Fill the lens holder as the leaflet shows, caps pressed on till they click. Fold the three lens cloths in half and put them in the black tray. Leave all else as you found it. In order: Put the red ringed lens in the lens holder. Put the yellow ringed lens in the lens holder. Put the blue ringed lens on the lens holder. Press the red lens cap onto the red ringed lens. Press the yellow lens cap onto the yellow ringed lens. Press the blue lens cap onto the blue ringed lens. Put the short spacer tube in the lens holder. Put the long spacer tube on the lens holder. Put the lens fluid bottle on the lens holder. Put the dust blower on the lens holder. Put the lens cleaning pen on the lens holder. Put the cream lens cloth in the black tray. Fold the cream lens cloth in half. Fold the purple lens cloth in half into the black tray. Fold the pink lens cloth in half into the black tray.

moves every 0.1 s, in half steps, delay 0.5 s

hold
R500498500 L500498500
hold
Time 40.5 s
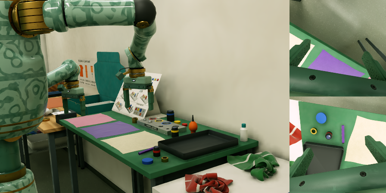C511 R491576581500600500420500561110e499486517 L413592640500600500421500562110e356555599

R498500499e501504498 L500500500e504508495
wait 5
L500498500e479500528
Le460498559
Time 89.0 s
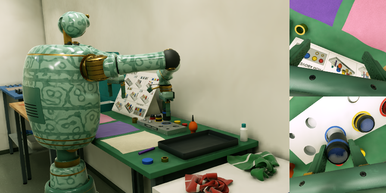C511 R524611688500600500478500598044e527532619 L455592742500600500432500573110e393518775

R497502497
R495504496
R496504498
R498504499
R498504499
R498504499
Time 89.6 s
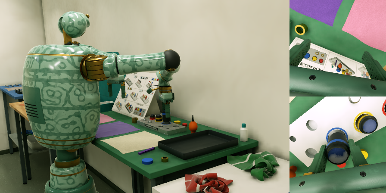C511 R524612688500600500479500598044e527532619 L455592742500600500432500573110e393518775

R498506499
R500506500
R500506500
R500506500
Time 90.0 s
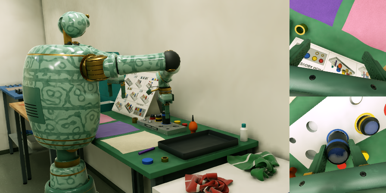C511 R524613687500600500479500598044e527533619 L455592742500600500432500573110e393518775

R498506499
R498506499
R499508497
R501506498
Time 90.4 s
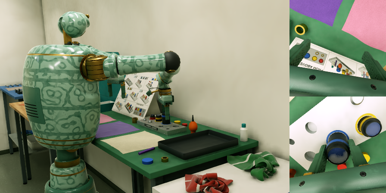C511 R524615687500600500478500598044e527534619 L455592742500600500432500573110e393518775

R500504500
R498504499
R498502499
R500502500
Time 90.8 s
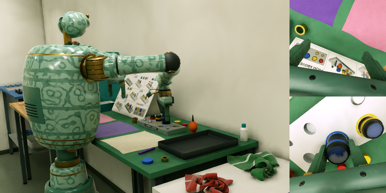C511 R524617687500600500478500598044e527535620 L455592742500600500432500573110e393518775

R500502500
R500498500
hold
hold
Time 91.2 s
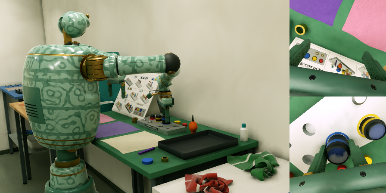C511 R524618687500600500479500598044e527536620 L455592742500600500432500573110e393518775

R498498499
hold
hold
R500498500500500500510
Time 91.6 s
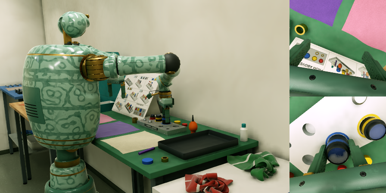C511 R524618687500600500479500598044e527536620 L455592742500600500432500573110e393518775

R500498500500500500506
R498498499
hold
R498500499500500500508
hold
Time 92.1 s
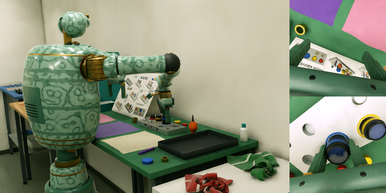C511 R524618687500600500479500598045e527536620 L455592742500600500432500573110e393518775

R500498500
hold
hold
R498490499
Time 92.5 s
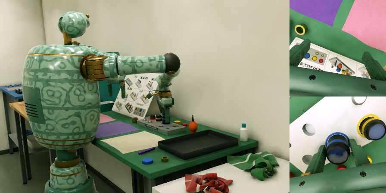C511 R524618687500600500479500598051e527536620 L455592742500600500432500573110e393518775

R498478499
R501478498
R501488498
hold
hold
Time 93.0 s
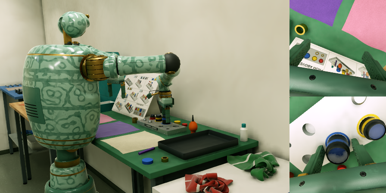C511 R524618687500600500478500598058e527535620 L455592742500600500432500573110e393518775

R498498499
R498486499
R500472500
R500460500
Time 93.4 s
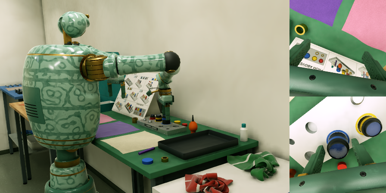C511 R524614687500600500479500598058e527534619 L455592742500600500432500573110e393518775

R500458500
R511472500
R525490502500500500497
R545498506
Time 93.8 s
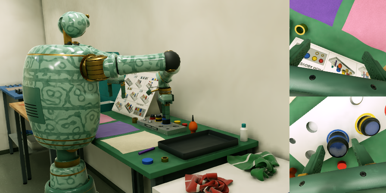C511 R524611687500600500478500598058e527532619 L455592742500600500432500573110e393518775

R561500509500500500497
R566502508
R560504508
R548512505498496499500
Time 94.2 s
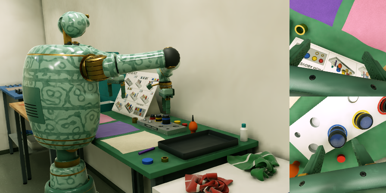C511 R526605688500600501478500598055e527529618 L455592742500600500432500573110e393518775

R537526505498490499497
R529542504501488498500
R523548503501490498500
R515542500501492498500
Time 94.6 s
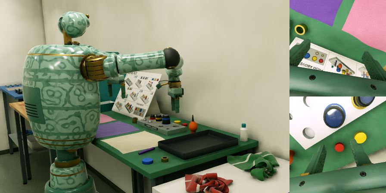C511 R540606690500600500478499598052e527530621 L455592742500600500432500573110e393518775

R509530499
R504514502500498500500
R500504500
hold
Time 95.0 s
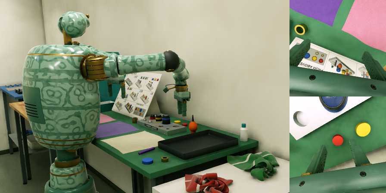C511 R547614691500600500471500596049e527535625 L455592742500600500432500573110e393518775

hold
R498498499500500500497
R500502500
R500508500
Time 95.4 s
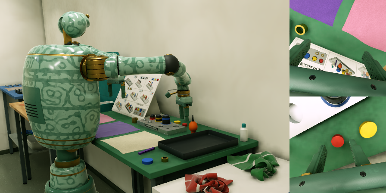C511 R548618691500600500469500595049e526537627 L455592742500600500432500573110e393518775

R498510499
R498510499501500498500
R500510500
R500510500
R500510500
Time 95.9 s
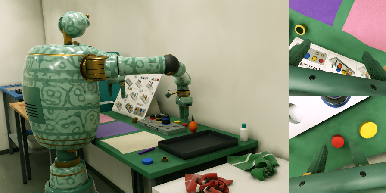C511 R548619691500600500469500595046e526538627 L455592742500600500432500573110e393518775

R501510498
R501510498
R500510500
R498510499
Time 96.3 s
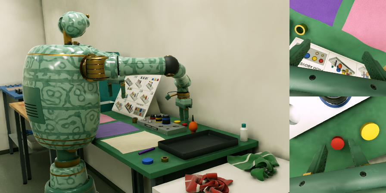C511 R548622691500600500469500595046e526539627 L455592742500600500432500573110e393518775

R498510499
R500506500
hold
hold
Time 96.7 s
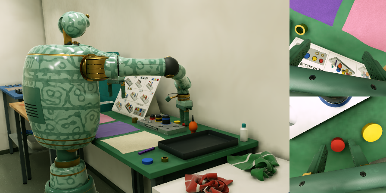C511 R549624691500600500469500595046e526541628 L455592742500600500432500573110e393518775

R498500499500500500491
hold
R498498499500500500495
hold
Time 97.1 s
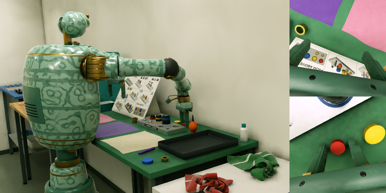C511 R549626691500600500469500595046e526542628 L455592742500600500432500573110e393518775

hold
R500500500500500500496
hold
hold
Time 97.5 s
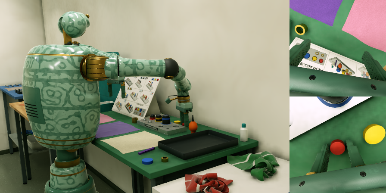C511 R548626691500600500469500595032e526542628 L455592742500600500432500573110e393518775

R500500500500500500490
R500500500500500500490
R500500500500500500490
hold
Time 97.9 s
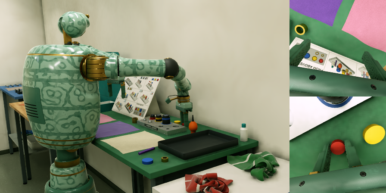C511 R548626691500600500469500595030e526542628 L455592742500600500432500573110e393518775

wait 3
R498482499
R498462499
R494444498
R491436496500502500500
R485442500502514501500
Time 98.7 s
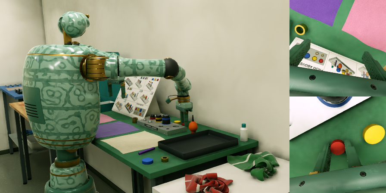C511 R548626691500600500469500595029e526542628 L455592742500600500432500573110e393518775

R478452506502528501500
R469462511499534502500
R458466517499536502500
R452474521500536500500
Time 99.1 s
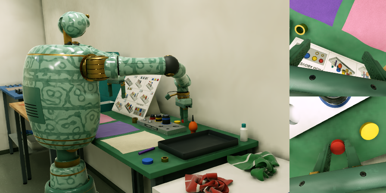C511 R548617691501600500469500595029e527536625 L455592742500600500432500573110e393518775

R453480524500536500500
R455490524500536500500
R456496527501536503500
R455500529501536503500
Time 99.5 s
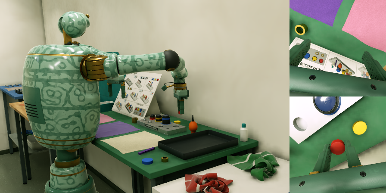C511 R542607692500600500489500599029e527531624 L455592742500600500432500573110e393518775

R455500529500536500500
R454500531500536500500
R451502534500536500500
R450504535500536500500
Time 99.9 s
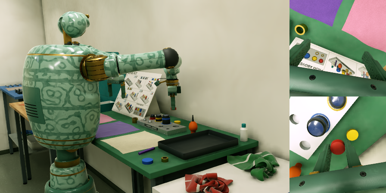C511 R532604698500600500517500599029e526530628 L455592742500600500432500573110e393518775

R450504535502534501500
R448510535502524501500
R448518535500512500500
R457518530
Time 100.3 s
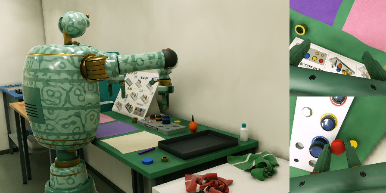C511 R522604705500600500544500590029e525532635 L455592742500600500432500573110e393518775

R470516520500502500500
R485510509
R495502502
hold
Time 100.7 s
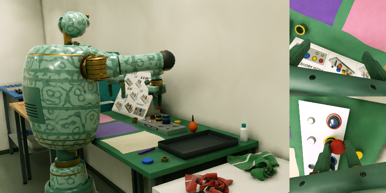C511 R511606713500600500562500579029e522534644 L455592742500600500432500573110e393518775

hold
hold
R500502500
R500506500
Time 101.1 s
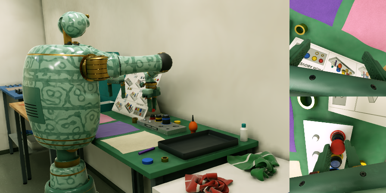C511 R506609717500600500563500578029e521536647 L455592742500600500432500573110e393518775

R500508500
R500510500
R498510499
R498510499
R500510500
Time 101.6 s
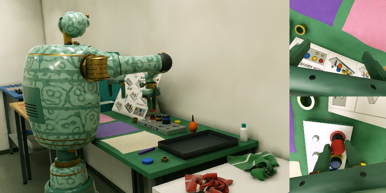C511 R506610717500600500563500578029e521537648 L455592742500600500432500573110e393518775

R500508500
R501506498
R499506497
R498506499
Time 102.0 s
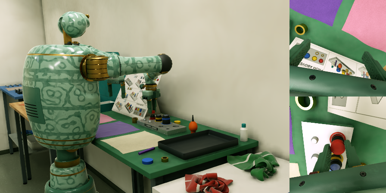C511 R506612717500600500563500578029e520538648 L455592742500600500432500573110e393518775

R500504500
R500504500
R498504499
R498504499
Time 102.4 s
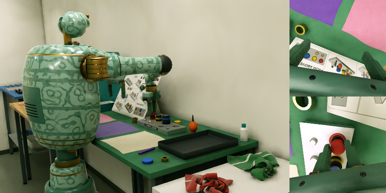C511 R506614717500600500563500578029e520539648 L455592742500600500432500573110e393518775

R500504500
R500504500
hold
R498502499
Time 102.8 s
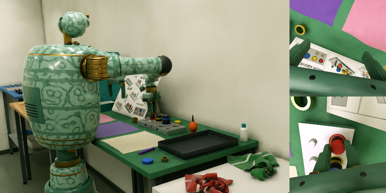C511 R506615717500600500563500578029e520540648 L455592742500600500432500573110e393518775

R498504499
R501506498
R500500500
hold
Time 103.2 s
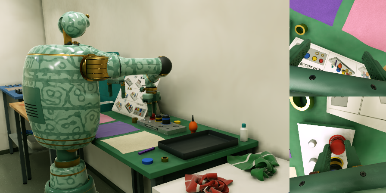C511 R506616717500600500563500578029e520540648 L455592742500600500432500573110e393518775

hold
hold
hold
hold
hold
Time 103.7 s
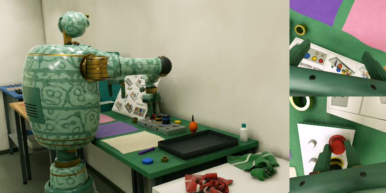C511 R506616717500600500563500578029e520540649 L455592742500600500432500573110e393518775

hold
R499502497
R499504497
hold
R500506500
R500508500500500500500
hold
R499510497
R499512497
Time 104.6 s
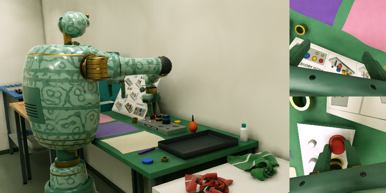C511 R506616717500600500563500578029e520540648 L455592742500600500432500573110e393518775

R499514497
hold
R500514500
R500516500
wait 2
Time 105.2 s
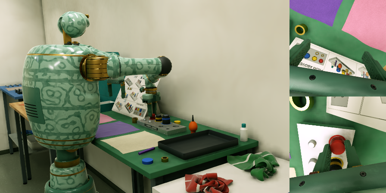C511 R506616717500600501563499578029e520541648 L455592742500600500432500573110e393518775

hold
R498508499
R498500499500500500510
R498498499500500500507
hold
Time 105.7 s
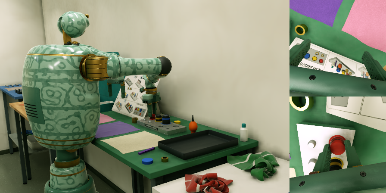C511 R506617717500600500563500578029e520541648 L455592742500600500432500573110e393518775

hold
R501498498500500500508
hold
R500494500500500500508
R498482499
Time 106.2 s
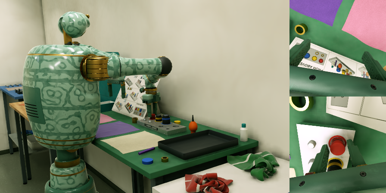C511 R506617717500600500563500578036e520541648 L455592742500600500432500573110e393518775

R498474499
R500482500
R500494500
hold
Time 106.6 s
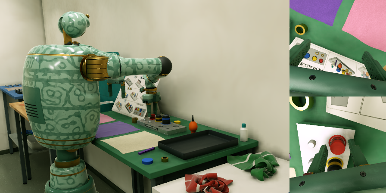C511 R506616717500600500563500578048e520540648 L455592742500600500432500573110e393518775

hold
R503484497
R509470495500498500503
R516470494500492500500
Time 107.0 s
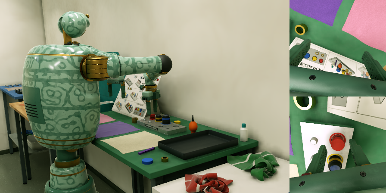C511 R506613717500600500563500578048e520538648 L455592742500600500432500573110e393518775

R523478492500486500500
R529488493500476500500
R532498492500468500500
R532500492499466502500
R531500494500466500500
